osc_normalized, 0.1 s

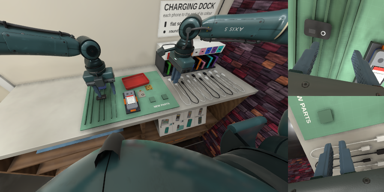R 425 -259 108, 1 0 -100, 100 1 1, 12. L 469 69 59, 0 -1 -100, 1 -100 1, 59. Base. Head -15 47. Camera 106 -21 393, 65 -18 -74, -26 -97 0

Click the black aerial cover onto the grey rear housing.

[0.000, 0.000, 0.000, 0.000, 0.000, 0.000, 0.78, 0.032, 0.067, -0.010, 0.000, 0.000, 0.000, -0.07, 0.000, 0.000, 0.000, 0.000, 0.000]
